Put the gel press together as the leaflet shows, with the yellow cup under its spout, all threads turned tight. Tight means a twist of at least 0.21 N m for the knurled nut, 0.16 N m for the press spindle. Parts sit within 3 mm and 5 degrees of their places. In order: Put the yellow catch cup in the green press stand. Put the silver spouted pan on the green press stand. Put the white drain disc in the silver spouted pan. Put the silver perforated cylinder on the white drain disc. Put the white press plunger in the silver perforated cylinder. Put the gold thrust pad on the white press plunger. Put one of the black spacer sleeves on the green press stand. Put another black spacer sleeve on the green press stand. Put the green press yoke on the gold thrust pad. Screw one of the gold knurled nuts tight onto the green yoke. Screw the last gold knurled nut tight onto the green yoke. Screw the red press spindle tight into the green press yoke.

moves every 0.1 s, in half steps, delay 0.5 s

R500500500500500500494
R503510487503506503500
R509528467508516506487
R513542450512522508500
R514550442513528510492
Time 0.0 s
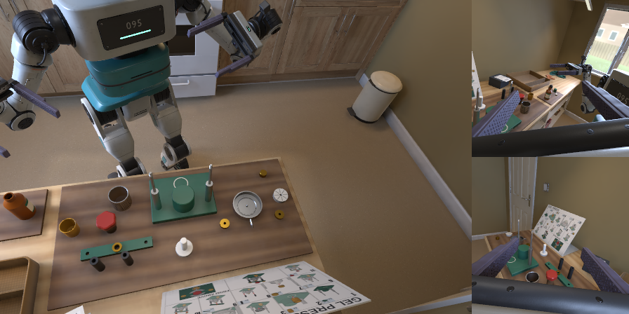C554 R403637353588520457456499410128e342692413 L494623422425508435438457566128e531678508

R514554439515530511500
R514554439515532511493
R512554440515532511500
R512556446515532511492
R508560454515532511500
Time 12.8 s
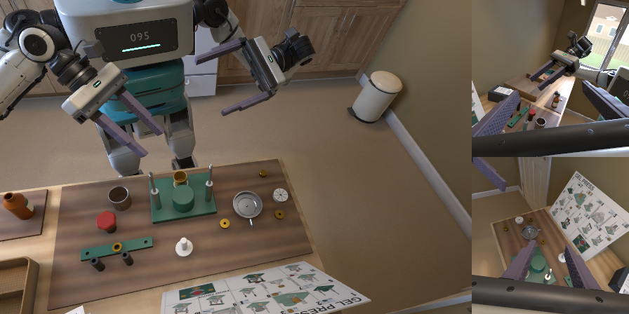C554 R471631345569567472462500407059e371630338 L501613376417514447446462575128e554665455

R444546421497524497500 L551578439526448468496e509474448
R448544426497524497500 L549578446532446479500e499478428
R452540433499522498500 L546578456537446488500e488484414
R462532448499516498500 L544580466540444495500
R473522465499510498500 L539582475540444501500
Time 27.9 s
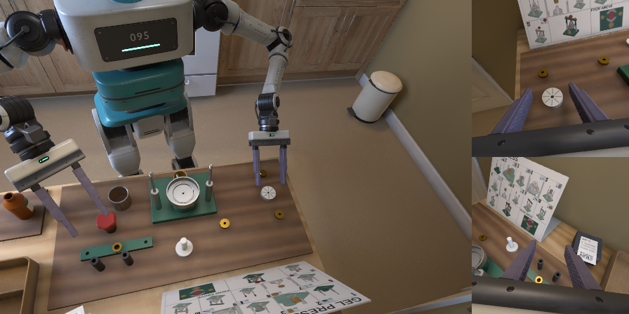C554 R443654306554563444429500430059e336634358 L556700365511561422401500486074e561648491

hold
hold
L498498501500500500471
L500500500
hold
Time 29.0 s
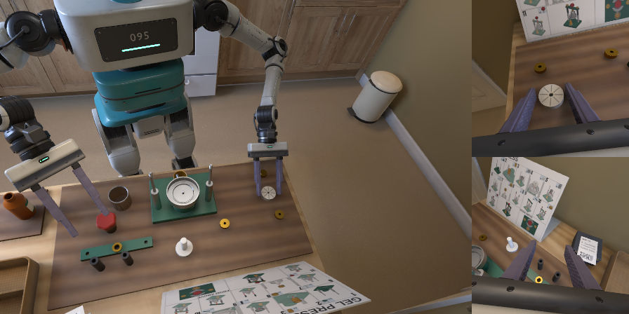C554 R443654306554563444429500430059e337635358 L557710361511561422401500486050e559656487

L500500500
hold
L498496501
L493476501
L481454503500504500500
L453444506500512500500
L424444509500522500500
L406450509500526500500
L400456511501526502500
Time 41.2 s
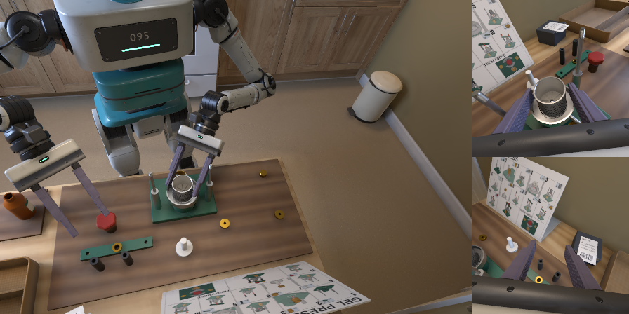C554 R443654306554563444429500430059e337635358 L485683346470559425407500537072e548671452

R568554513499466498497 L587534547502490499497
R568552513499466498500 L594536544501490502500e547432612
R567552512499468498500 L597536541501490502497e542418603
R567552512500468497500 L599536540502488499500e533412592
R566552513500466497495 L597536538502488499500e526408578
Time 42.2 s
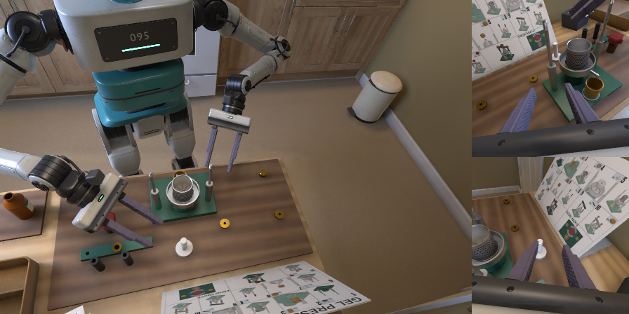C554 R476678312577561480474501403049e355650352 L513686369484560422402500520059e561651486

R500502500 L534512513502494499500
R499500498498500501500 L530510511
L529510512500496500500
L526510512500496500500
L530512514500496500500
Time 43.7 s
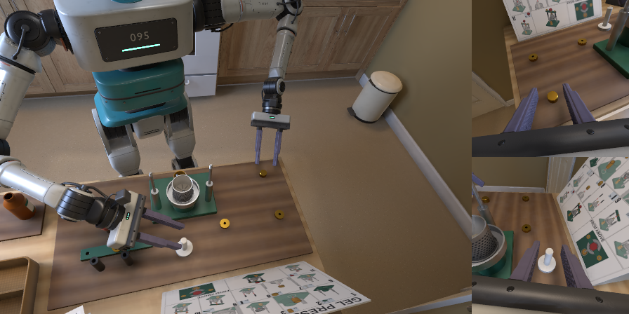C554 R489689314581559497497500400044e367655349 L553700385498561421400500503051e564622503

R513536500
R507518499
hold
hold
R500500500500500500470
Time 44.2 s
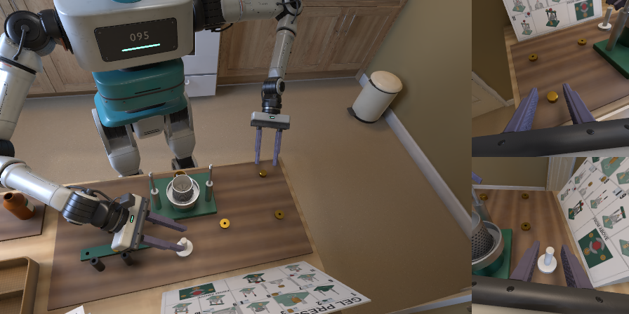C554 R491694314581559498497500400044e370657350 L553700385498562421400500503051e564622503

hold
hold
hold
hold
hold
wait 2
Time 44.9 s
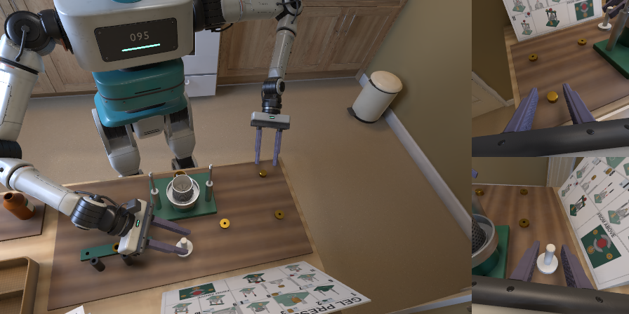C554 R493699314581559497497500400044e372659351 L553700385498561421400500503051e564622503

R500500500500500500496
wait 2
R500476503
R498450507
R499428517500496500500
R498418528500494500500
R497412537500492500500
R495412544500490500500
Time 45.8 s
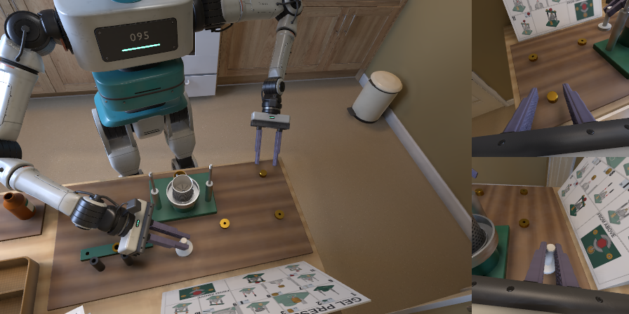C554 R493698314581559498497500400017e372659351 L553700385498562421400500503051e564622503

R494412549502490499500
R494416552502492499500
R493426560501490502500
R492438572500488500500
R490464579500490500500
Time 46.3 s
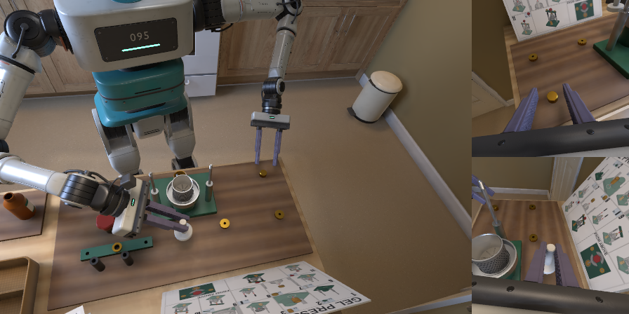C554 R492677321581559501501499400017e369653347 L553700385498561421400500503051e564622503

R489492580502492499500
R492514559502492499500
R497522534
R499516514
hold
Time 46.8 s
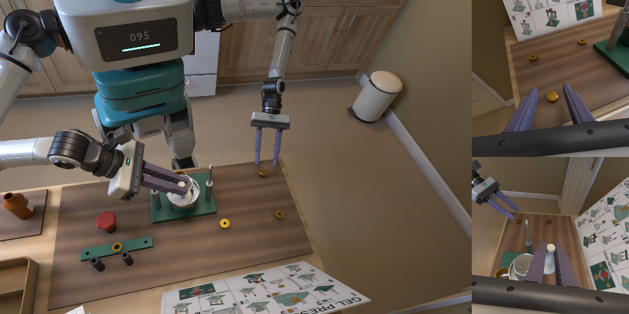C554 R490658337580559508510499401017e367645344 L553700385498561421400500503051e564622503

R500502500
hold
hold
hold
R500504497
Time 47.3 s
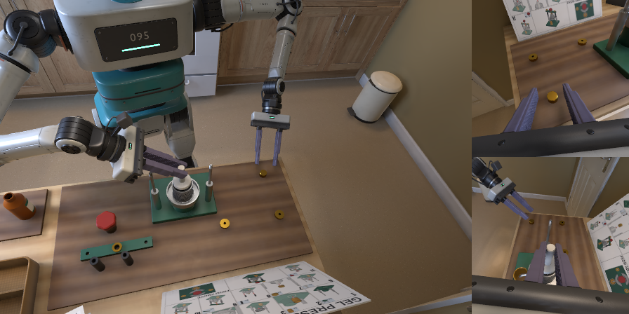C554 R488660349580559512514500401017e364647346 L553700385498561421400500503051e564622503

R500510497
R500518500
R500522500 L502502499
R500522500 L500512494
R500524500 L499522490
R499524498 L501524489
R499524498 L499526490
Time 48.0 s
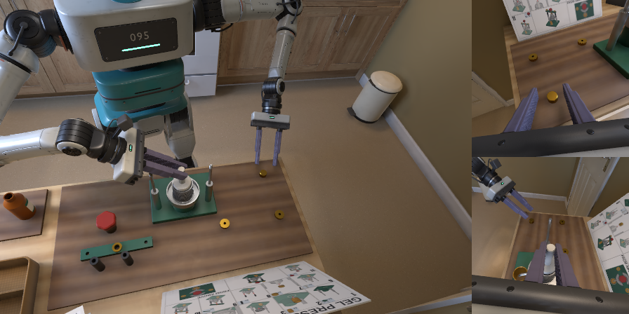C554 R488662348580559512514500401017e364648346 L553700385498562421400500503051e564622503

R500530500 L498532488
R498534501 L497534487
R500530503 L498524488e492536499
Le496516501
hold
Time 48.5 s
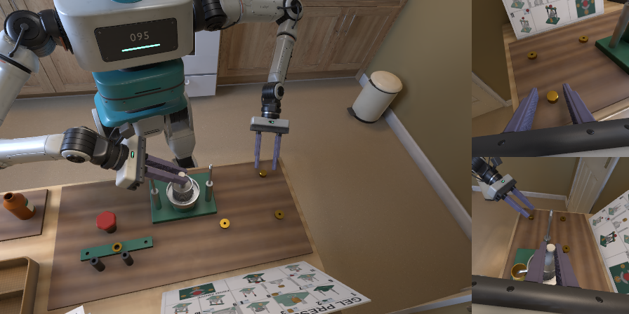C554 R488669348580559512514500401017e363650348 L553705383498561421400500503051e565625501

L498500501500500500470
hold
hold
hold
hold
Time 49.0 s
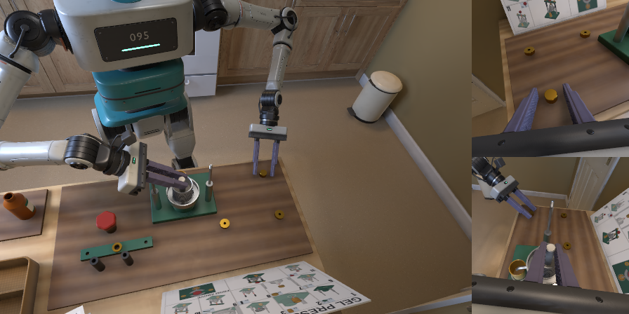C554 R488674348580559512515500401017e362652350 L553710381498561421400500503051e563634500

hold
L501498502500500500495
hold
L500500500
hold
hold
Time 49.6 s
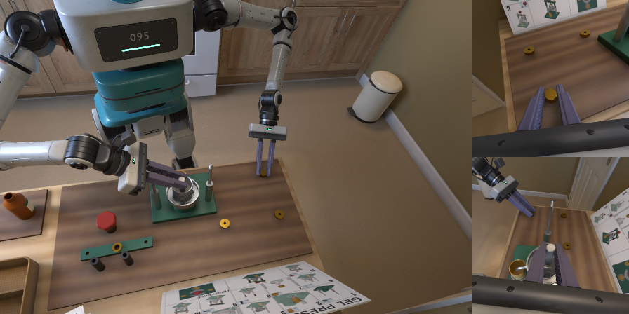C554 R488674348580559512515500401017e362652350 L553710381498561421400500503025e563634500

R500500500500500500500
hold
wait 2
R500500500500500500515
hold
hold
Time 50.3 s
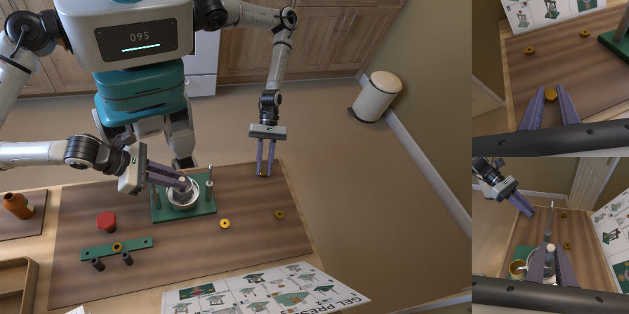C554 R488674348580559512515500401017e362652350 L553710381498561421400500503025e563634500

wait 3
R500498500 L500498500
R492480496 L496480498
R480458488500502500500 L488456495500502500500e504478505
R474448462500512500503 L464442488500506500500e501488504
R473446434500524500504 L438438479500512500500e503498495
R475454417500532500500 L422440472500516500500
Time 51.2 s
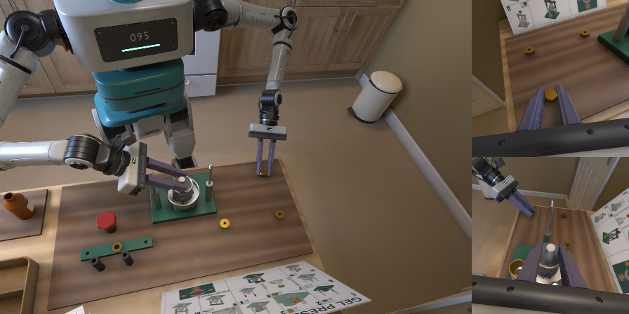C554 R488674348580559512515500401032e362652350 L553710381498561421400500503025e563634500

R477470410500536500500 L413446468500516500500
R472492414500538500500 L411448468500516500500
R463512424500538500504 L411448468498518501500
R450534435500538500500 L411450468498518501500
R441552442498538501500 L411450468500516500500
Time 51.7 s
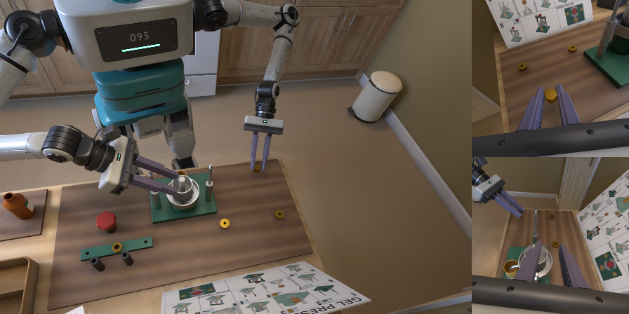C554 R483662338581559502502500400036e358647348 L543697377493562422400500509025e564631500

R436570452498536501500 L411448468500516500500
R434580459500536500503 L412448470498518501500
R434582464500536500500 L412448470498516501500
R436576467500534500500 L413448468500514500500
R448562476498528501500 L415448464501514502500e477524376
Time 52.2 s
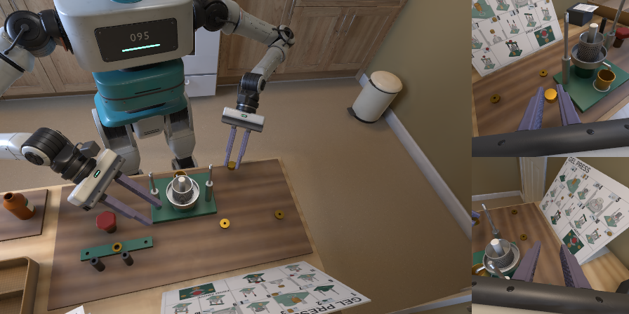C554 R472665317576559474467500405040e352644351 L519683369481561423403500524025e563646491

R462544482498520501500 L420450460501516502500e475508377
R481524490500512500500 L442460449500518500500e479494400
L470472439498522501500e488486429
R500502500 L493496448498518501500e496490467
L507518468498508501500
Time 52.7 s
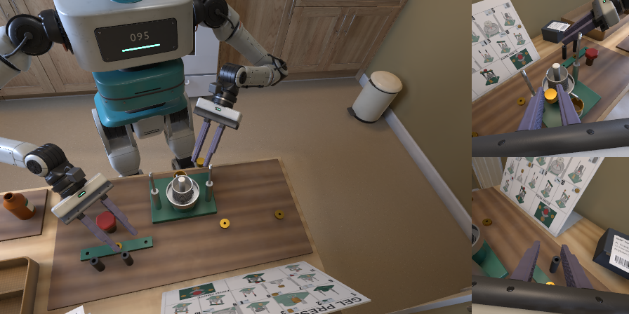C554 R455685307564559451439500421043e341649362 L495669360470561427408500538025e558662464

L508520485
hold
hold
hold
R506520495 L501502502
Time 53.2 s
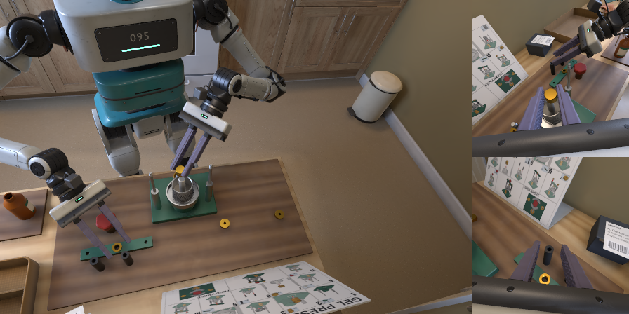C554 R451690305560559446433500426043e339651365 L484663347458562433415500553025e553661441

R514542488 L501506502
R514552486 L500512500
R513546487 L498516501
R511540488e516518500 L498520501
R511534491e514512498 L500518500
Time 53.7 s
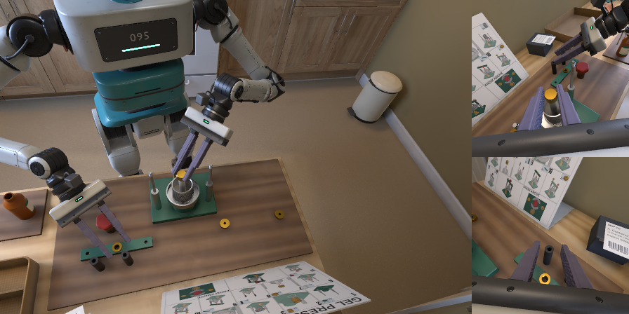C554 R451690305560559446433500425043e339651365 L485665346458561433415500553025e553662442

R506520495 L502512499
L500504500
hold
R500498500500500500473
hold
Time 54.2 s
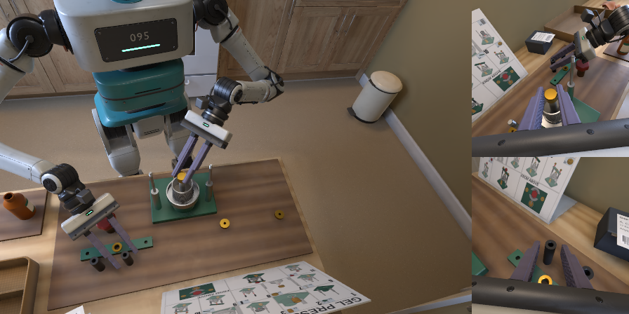C554 R455702301560559446433500425043e344658366 L485669346458561433415500552025e553663444

hold
hold
hold
hold
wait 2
R500502500500500500494 L500500500500500500515
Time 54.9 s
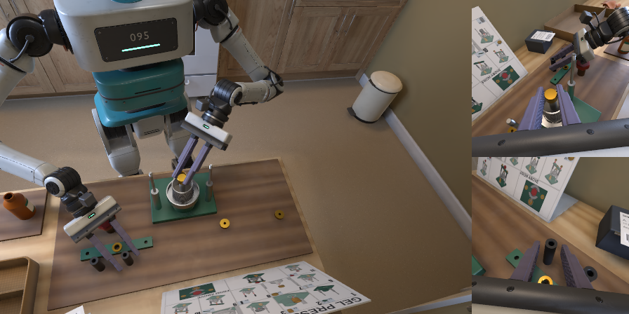C554 R455704301560559446433500425043e345659365 L485669346458561433415500552025e552664445

hold
hold
hold
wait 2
R500488500 L505488503
R503464503 L512466508
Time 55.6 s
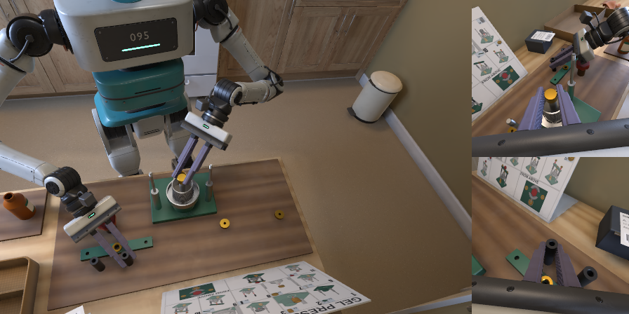C554 R455704301560559446433500425020e345659366 L485669346458561433415500552035e552664445

R511436507 L525450502506496498503
R524422516500498500500 L542446488512488495500
R540422526500496500500 L554450471519482495507
R555426537500494500500 L562458459523476494500
R563428544500494500500e553506466 L566466455524474491504
R565430547500494500500e561506464 L568470456524476491500
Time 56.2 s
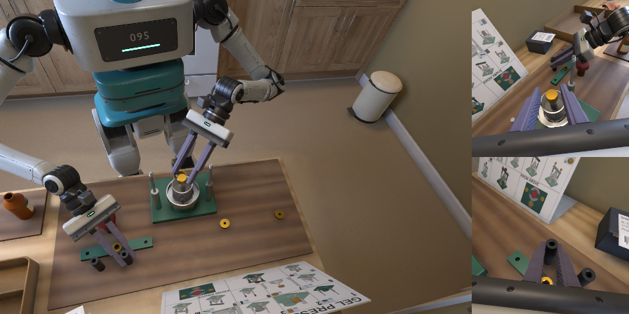C554 R455701301560559446433500425020e345658365 L486666347458561433415500552040e554662444

R565430547500494500500e570506465 L573470460523476494504
R565432547500494500500e578502466 L580470462523474494500
R565432547500494500500e584496466 L583472465522476492503
R565432550500494500500 L582472467521478490500
R565434553502494499500 L572476474516480491500
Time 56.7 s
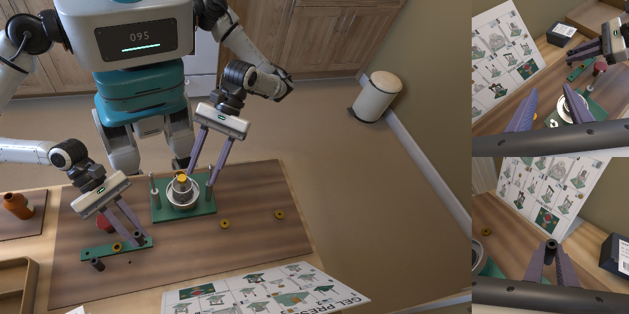C554 R469678311562559449436500423020e357657356 L503653338476576440406497534051e555645425

R563438557500494497500 L553482482512486495500
R561444564499494498500 L534490490506492498500e500474494
R559448570500492500500 Le503484500
R556458576500492500500
R550470578500494500500e572454489
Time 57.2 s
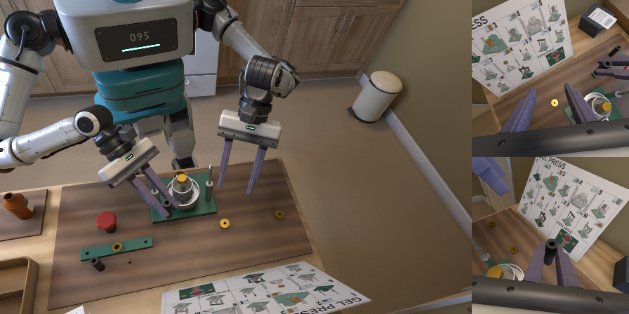C554 R486659324564560452441500420020e381656347 L524645328493589454401499513058e552629414

R538486567500496500500e548442483
R526506546500496500500e522464489
R513514525502496499500
R503508510
R500502503
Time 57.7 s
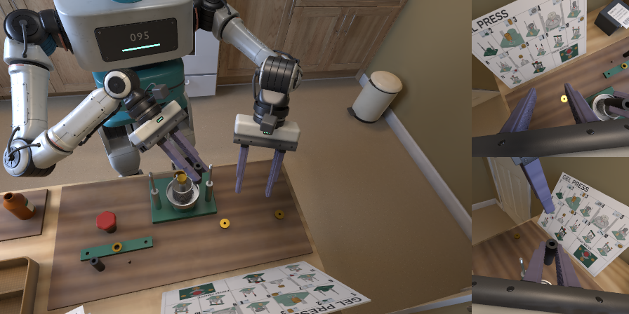C554 R501647340567559456445500416020e401651345 L530643326496591458400500508058e553625413

hold
hold
R500504497
R502510499
R500516500
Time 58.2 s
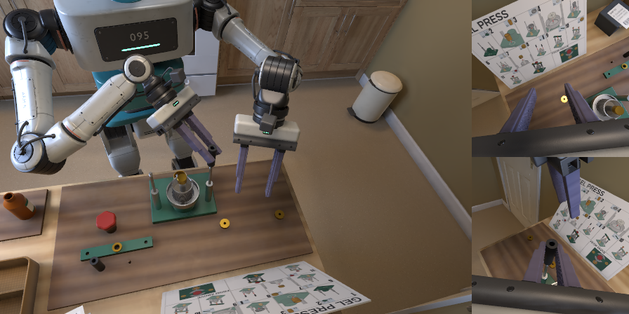C554 R507647351569559458448500415020e407644343 L530643326497590458400500508058e553625413

R500520500
R500530500
R498542501
R497552500
R500560500
R500564500
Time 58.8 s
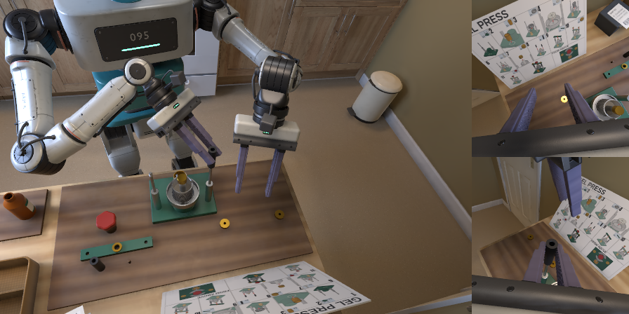C554 R508649351569559458448500415020e406645343 L530643326496590457400500508058e553625413

R500560500
R500552500
R498540501
R499520498
R500506500
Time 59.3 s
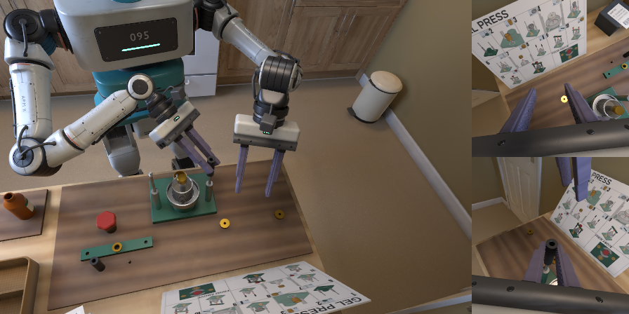C554 R507661351569559458448500415020e402652345 L530643326496590457400500508058e553625413

hold
hold
R500502500501500502514
hold
hold
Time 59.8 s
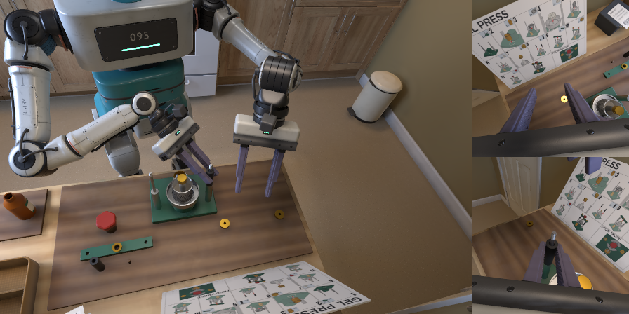C554 R507672351569559458448500415020e397657348 L530643326496590457400500508058e553625413

hold
R491492505
R475476513
R459456513500502500500
R452436509500504500500
R452424496500506500500e498462476
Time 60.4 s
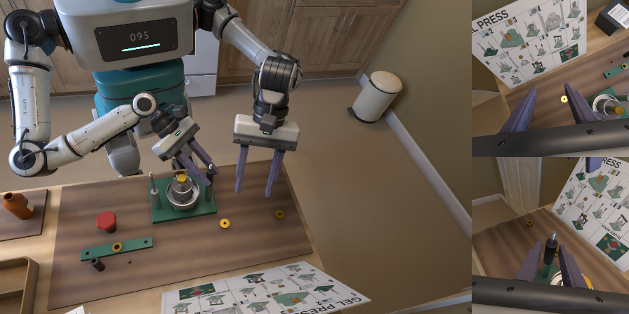C554 R507673351569559458448500415034e397657348 L530643326496590458400500508058e553625413

R455416478501508502500e498448470 L502500499
R454418463500510503503e491438468
R447426456500512503500e476442471
R437452446501512502504e444454479
R427488438500512500500e411480494
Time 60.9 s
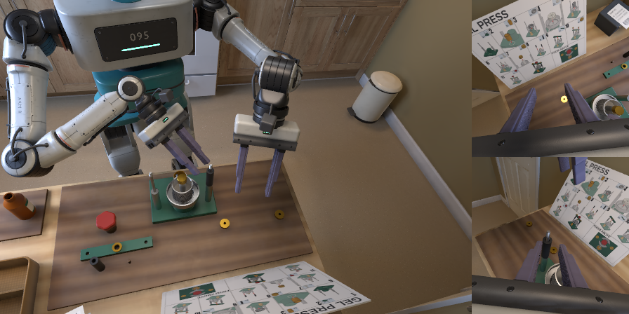C554 R498662354568559457446500416034e396655346 L530643326496590457400500508058e553625413

R426522437500512500500 L500500500502498499500
R430546441501510502500
R432558444501508502500 L500500500500500500500
R435564445500510500503
R437566446500510500500
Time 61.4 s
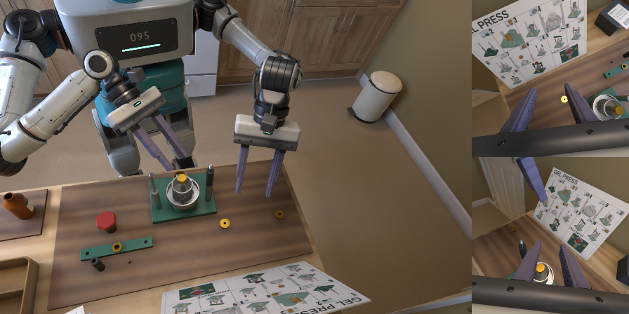C554 R481645340562560450437500422038e383640339 L530643326496590457400500508058e553625413

R435564447500508500500
R435564447498508501500
R435564447500510503500e428476542
R438564448501510502500e440470537
R437564446501508502500
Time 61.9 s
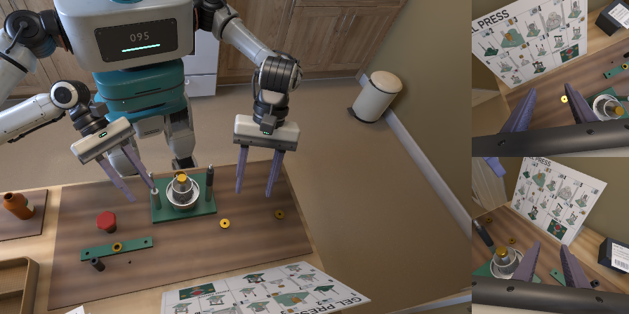C554 R464658326558561446431500427041e360643346 L530643326497591458400500507058e552625413

R436564449500508500503
R439560452500508500500
R451550460501508502500
R464536470501506502500
R477522482500504500500
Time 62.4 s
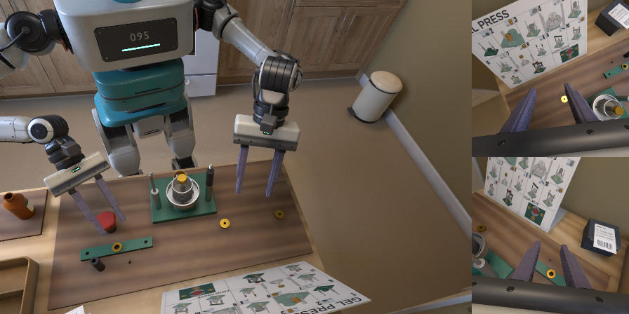C554 R447676312553562441426500433041e338639358 L530643326497591458400500507058e552625413

R491508492
hold
hold
hold
hold
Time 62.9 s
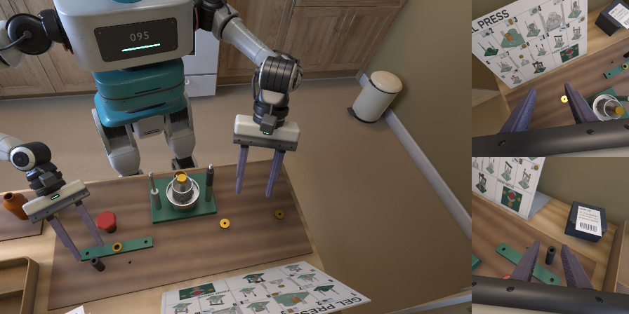C554 R434689301549562438422500438044e330634365 L530643326497591458400500507058e552625413

R505522493
R510542487
R511550485
R511546488
R509542489
R507534489
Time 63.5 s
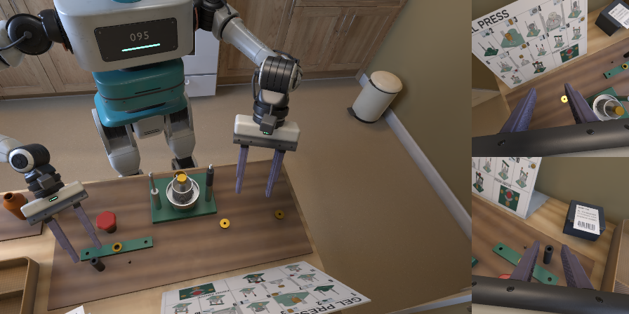C554 R433690301549562438421500438044e330634365 L530643326497591458400500507058e552625413

R505520493
R502506499
hold
R500500500500500500471
R500500500
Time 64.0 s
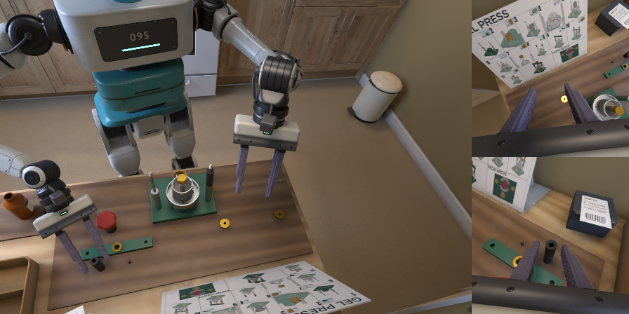C554 R436702297549562438421500438044e334643364 L530643326497591458400500507058e552625413

hold
hold
hold
hold
hold
R500500500500500500495
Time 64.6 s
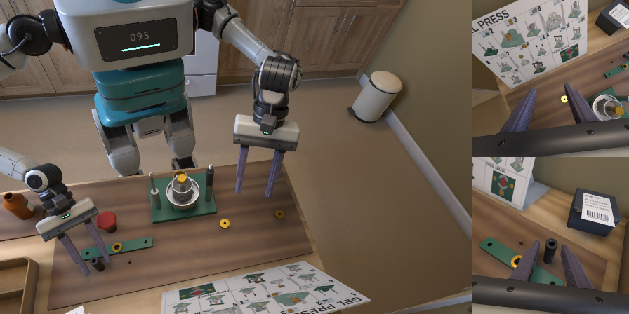C554 R436704297549562438421500438044e335645364 L530643326497591458400500507058e552625413

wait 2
R501472502
R505442506500498500500
R515424521500490500500
R528418537500480500500
R541418552500470500500
R548420564500464500500
R553422570500460500500
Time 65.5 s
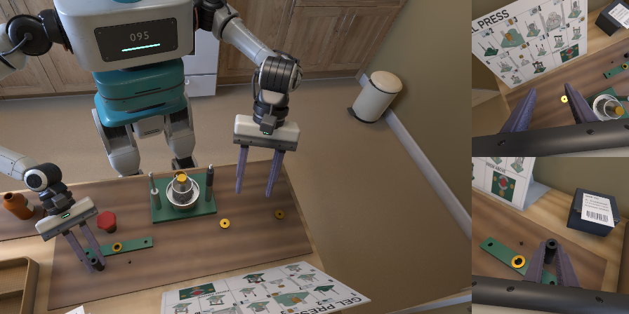C554 R437702297549562438421500438020e335644364 L530643326497591458400500507058e552625413

R555424572500460500500
R552424571502460499500
R550424573502460499500
R550424573502462499500
R550424573500462500500
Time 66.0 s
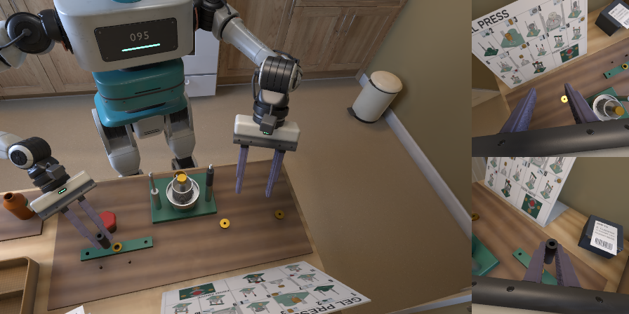C554 R445680308560562449436499423020e332634362 L530643326497591458400500507058e552625413

R549428571500462500500
R545436566502466499500
R534462553502474499500
R522490536500480500500
R511500517
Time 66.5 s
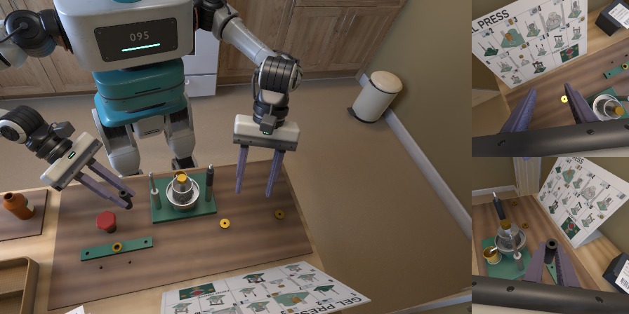C554 R459659327574562475468500405020e336630357 L530643326497591458400500507058e552625413

R504502505502496499500
hold
hold
R499504498
R499508498
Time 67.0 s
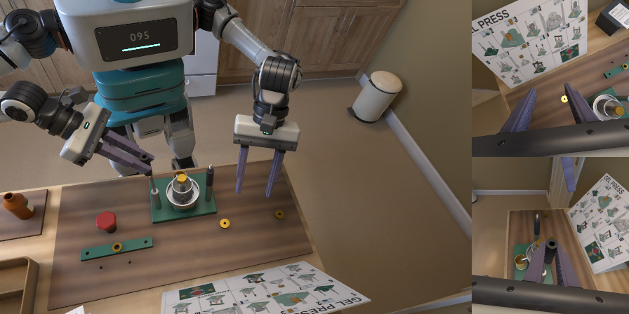C554 R469646343578562496495500400020e346631349 L530643326497591458400500507058e552625413

R499514498
R500520500
R500532500
R500542500
R500552500
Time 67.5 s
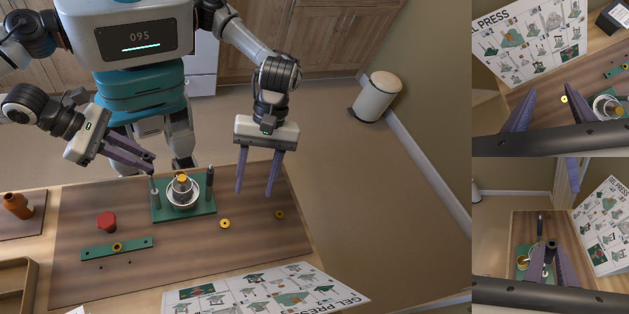C554 R470647343579562498497500400020e346631349 L530643326497591458400500507058e552625413

R499560498
R499564498e489512512
R499562498
R499552498
R499540498
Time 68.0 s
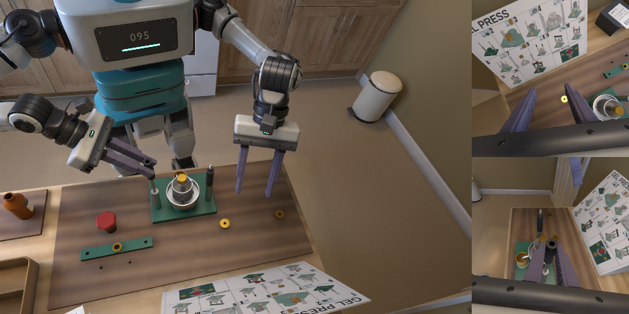C554 R470654343579562498497500400020e345633351 L530643326497591458400500507058e552625413

R497522500
hold
hold
R500500500500500500500
hold
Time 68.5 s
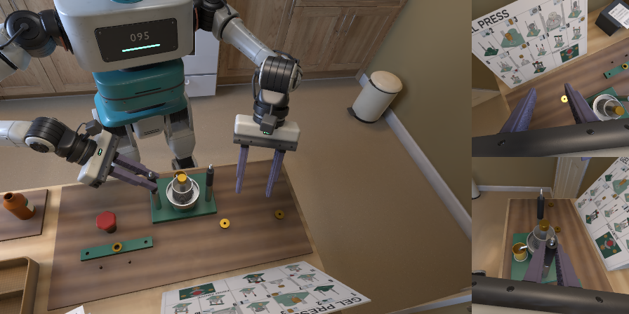C554 R470670343579562498497500400020e342638354 L530643326497591458400500507058e552625413

hold
hold
R500500500500500500514
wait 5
R492494499
R473480499
